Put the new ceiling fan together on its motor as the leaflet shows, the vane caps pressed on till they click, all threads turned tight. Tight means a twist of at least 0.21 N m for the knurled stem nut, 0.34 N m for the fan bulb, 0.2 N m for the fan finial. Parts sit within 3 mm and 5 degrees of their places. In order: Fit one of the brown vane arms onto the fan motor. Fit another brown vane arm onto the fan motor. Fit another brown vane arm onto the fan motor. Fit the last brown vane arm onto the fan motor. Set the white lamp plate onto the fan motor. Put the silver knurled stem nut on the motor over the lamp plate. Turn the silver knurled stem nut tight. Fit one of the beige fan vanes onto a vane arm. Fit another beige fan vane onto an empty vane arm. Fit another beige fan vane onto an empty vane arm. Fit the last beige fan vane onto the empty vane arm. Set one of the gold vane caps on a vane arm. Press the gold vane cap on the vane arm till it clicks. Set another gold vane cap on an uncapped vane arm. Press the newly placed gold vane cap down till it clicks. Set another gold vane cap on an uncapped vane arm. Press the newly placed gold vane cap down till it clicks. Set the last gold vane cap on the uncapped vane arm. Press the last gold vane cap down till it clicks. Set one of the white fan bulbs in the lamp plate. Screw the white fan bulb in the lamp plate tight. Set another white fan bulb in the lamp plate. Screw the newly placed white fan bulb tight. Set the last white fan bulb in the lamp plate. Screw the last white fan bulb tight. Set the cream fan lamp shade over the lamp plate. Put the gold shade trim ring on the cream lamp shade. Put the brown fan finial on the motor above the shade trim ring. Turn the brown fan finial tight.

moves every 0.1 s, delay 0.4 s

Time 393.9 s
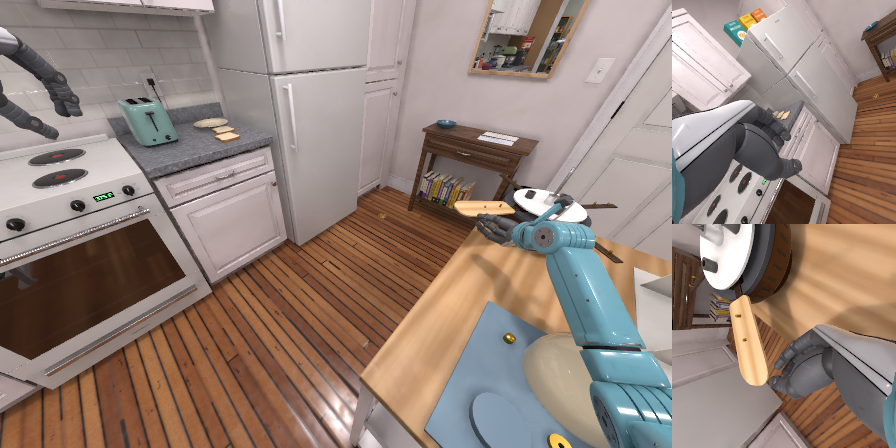C540 R603599378456515588557581514013t516533624i521561625m504560625e603594263 L403520332498594534506534406033t515477624i521429625m504429625e369527247 E500539

R470490492501477472500
R469490492501477472500
R468490492500477471500
R468490493500478471500
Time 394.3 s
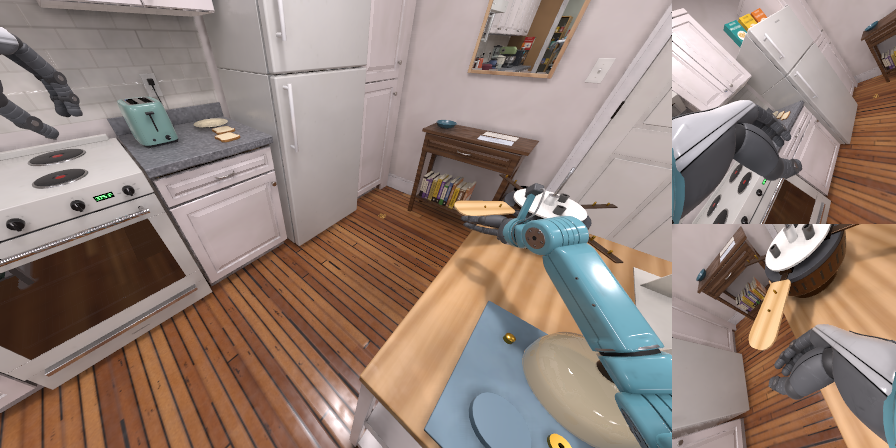C540 R590596374440538571577551538014t516533624i521561625m504561625e609589262 L403520332498594534506534406033t515477624i521429625m504429625e370527247 E500539

R468491496501478471500
R467493501501477471500
R466494505500477471500
R466496509500477471500
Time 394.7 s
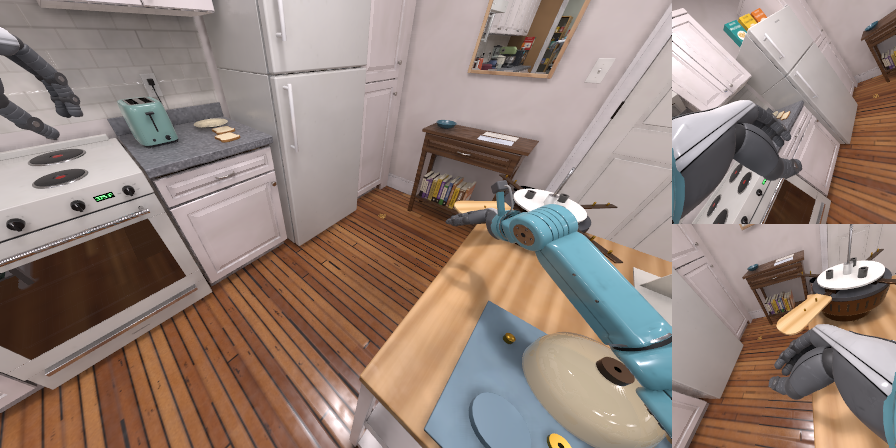C540 R577593370441563551574517565014t516533624i521561625m504561625e611584265 L403520332498594534506534406033t515477624i521429625m504429625e369527247 E500539

R465498512501477472500
R465499513501477472500
R465499512500477471500e480482527
R465499512500478471500
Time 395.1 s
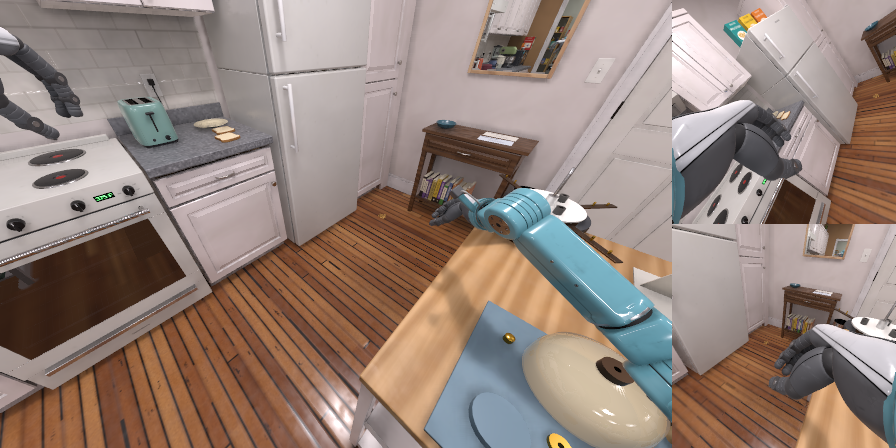C540 R563591370460585535550488586014t516533624i521561625m504561625e607578275 L403520332498594534506534406033t515477624i521429625m504429625e369527247 E500539

R465499512501478471500
R465500511501477471500
R465500511501477471500
R465501511501477472500
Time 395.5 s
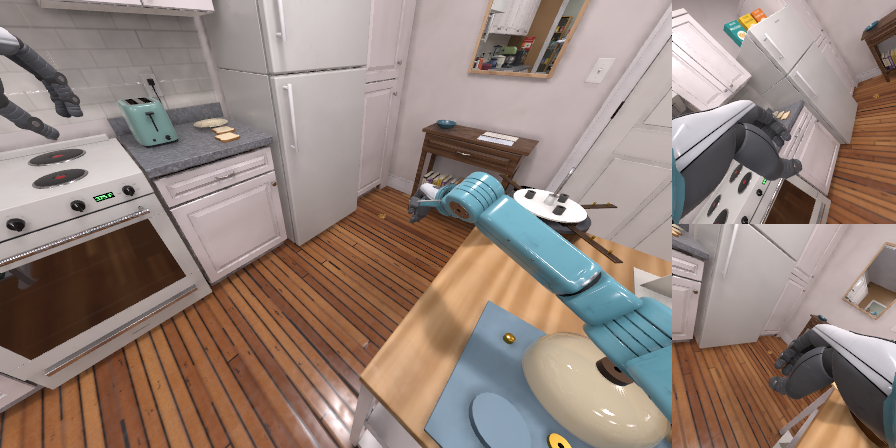C540 R549591375489596527510474596014t516533624i521561625m504561625e597571286 L403520332498594534506534406033t515477624i521429625m504429625e369527247 E500539

R466501510501478472500
R468501510501479472500
R470501509501480474500
R477501507500484481500
